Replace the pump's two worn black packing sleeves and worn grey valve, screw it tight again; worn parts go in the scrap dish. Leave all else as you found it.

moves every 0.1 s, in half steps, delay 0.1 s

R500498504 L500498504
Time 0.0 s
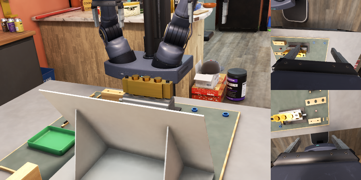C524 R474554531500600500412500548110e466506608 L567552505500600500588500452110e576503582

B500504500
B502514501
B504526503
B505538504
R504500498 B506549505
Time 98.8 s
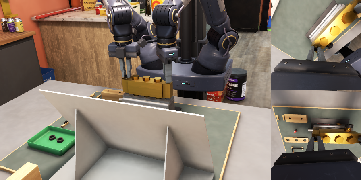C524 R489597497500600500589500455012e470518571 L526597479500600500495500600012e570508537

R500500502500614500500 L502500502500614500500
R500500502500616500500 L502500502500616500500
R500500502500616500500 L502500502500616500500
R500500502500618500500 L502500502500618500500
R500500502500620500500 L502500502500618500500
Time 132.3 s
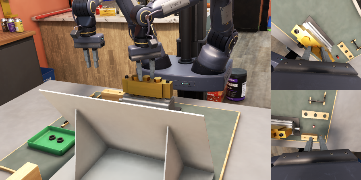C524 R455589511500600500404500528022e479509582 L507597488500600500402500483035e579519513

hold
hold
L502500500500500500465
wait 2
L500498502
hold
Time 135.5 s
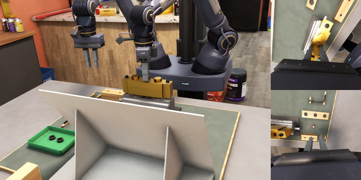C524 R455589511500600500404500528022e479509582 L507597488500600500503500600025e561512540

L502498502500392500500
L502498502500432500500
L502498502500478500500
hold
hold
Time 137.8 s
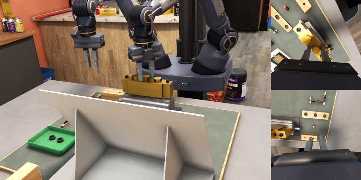C524 R455589511500600500404500528022e479509582 L507597488500600500597500526035e567512532

L502500502500608500500
L502500500500608500500
L502498500500610500500
L502498502500610500500
L502500502500612500500
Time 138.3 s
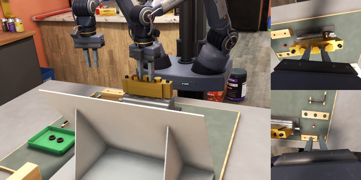C524 R455589511500600500404500528022e479509582 L507597488500600500562500422035e573514524

L502500502500610498500
L502500500500610498500
L502500500500608500500
L502498502500586500500
L502498502500540500500
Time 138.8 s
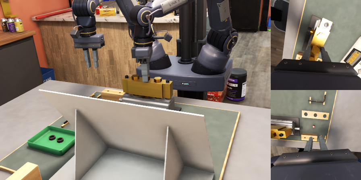C524 R455589511500600500404500528022e479509582 L507597488500600500473500404035e576516519

L502498502
hold
hold
L502498502500498500465
hold
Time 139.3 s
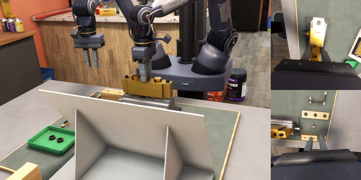C524 R455589511500600500404500528022e479509582 L507597488500600500456500410035e577516518

hold
hold
hold
hold
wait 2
L502500500500476500500
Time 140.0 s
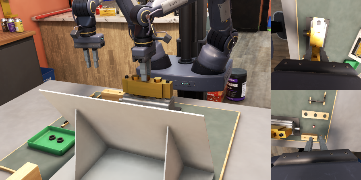C524 R455589511500600500404500528022e479509582 L507597488500600500457500410025e577516518

L502500500500434500500
L502500502500404500500
L502500502500392500500
L502500502500392500500
L502500502498394500500
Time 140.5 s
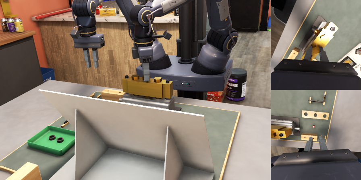C524 R455589511500600500404500528022e479509582 L507597488500600500520500402025e574515522

L502500502498394500500
L502500502500392500500
L502500502500392500500
L502500502498394500500
L502500502498392500500e475494528
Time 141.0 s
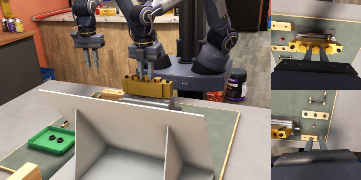C524 R455589511500600500404500528022e479509582 L507597488500600500594500465025e570513528

L502500502500392500500
L502500502500394500500
L502500502500394500500
L502500502500392500500
L502500502500390500500
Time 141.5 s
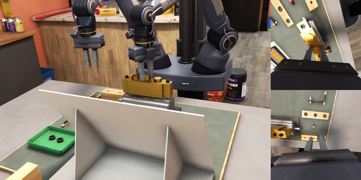C524 R455589511500600500404500528022e479508582 L507597488500600500579500561025e565511535

L502498502500392500500
L502498502500392500500
L502496502500396500500
L502494502500394500500
L502492500500418500500
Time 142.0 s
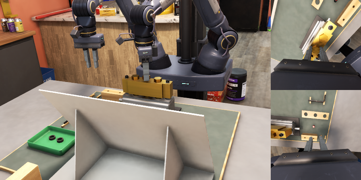C524 R455589511500600500404500528022e479508582 L507597488500600500489500599025e559512542

L500496500500460500500
L502498500500490500500
hold
hold
hold
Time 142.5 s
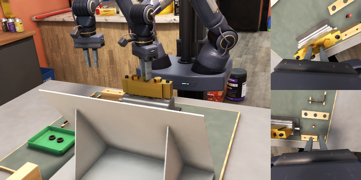C524 R455589511500600500404500528022e479508582 L507596488500600500453500588025e557513544

L502480502
L502462502
L502462502
L502472502
L502484500
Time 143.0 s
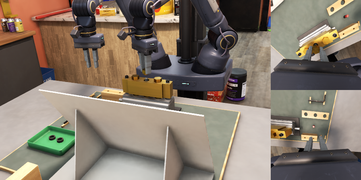C524 R455589511500600500404500528022e479508582 L507589488500600500453500588025e558511545

hold
hold
hold
R525498490 L523496492500496500500
R552498479 L548494479500492500500
R579498469 L576492465500490500500
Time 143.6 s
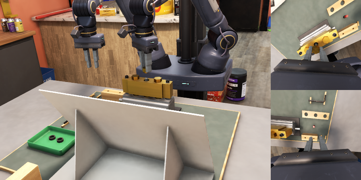C524 R456589510500600500404500528022e480508582 L509588487500600500452500588025e559511545

R596496461 L592492459500488500500
R609496456500498500500 L597492457500488500500
R607496456 L588492460500488500500
R602498460 L580492463500490500500
R592498463 L569492469500490500500
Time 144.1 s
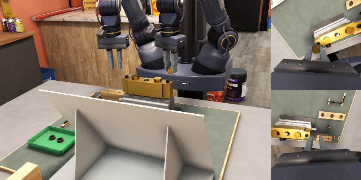C524 R485589498500600500404500527022e490509572 L534586475500600500442500581025e572506541

R581498468 L557494475498492498500
R573498471 L548496481498494498500
R558500477e535510475 L536496485500496500500
R546502482 L523496490500496500500
R529508491 L512496497
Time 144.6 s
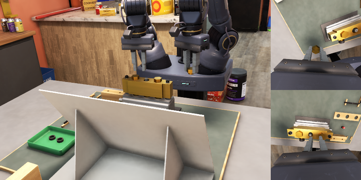C524 R503589490500600500404500527022e498511566 L547586469500600500437500578025e577505539

R515514495
R506508501
R502502502
hold
R500498502
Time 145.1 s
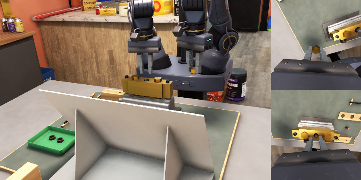C524 R508591488500600500404500527022e500512564 L548585469500600500436500577025e577505539

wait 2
R500516502
R502530502
R502530502
R500522502
R500510502
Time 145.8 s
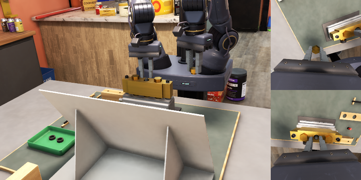C524 R508596488500600500404500527022e500513562 L548585469500600500436500577025e577505539

R500502504
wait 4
R500498502500500500478
hold
hold
hold
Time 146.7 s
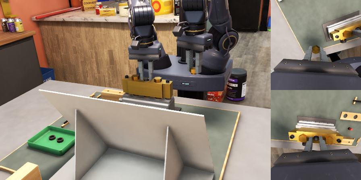C524 R508597488500600500404500527021e500513562 L548585469500600500436500577025e577505539

hold
hold
R502492502
R502478502
R502464502
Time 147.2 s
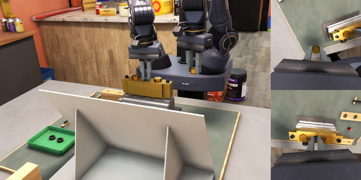C524 R508596488500600500404500527010e500513562 L548585469500600500436500577025e577505539

R500456502
R484456496496502502500
R455466486492504503500
R426488475488504503500
R399516464483506504500
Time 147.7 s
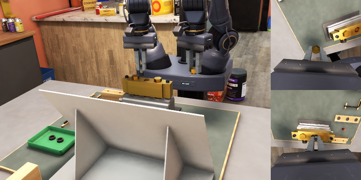C524 R499587485498600495404500529010e497512565 L548585469500600500436500577025e577505539

R387532459479506506500
R383536459479506508500
R385534461479508508500
R381536458479508508500
R385534459479506508500
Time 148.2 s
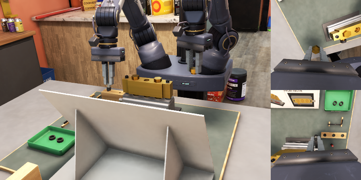C524 R470595474492597479406500535010e489516562 L548585469500600500436500577025e577505539

R385534459479506508500
R385534459479506508500
R387532461479506508500
R393530462479506508500
R401528464481506508500
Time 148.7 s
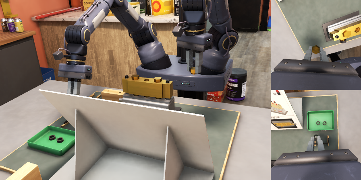C524 R438605463484591462408500540010e476527556 L548585469500600500436500577025e577505539

R415530470485506509500
R426536473487506507500
R448542475489502505500
R470548479
R485550487
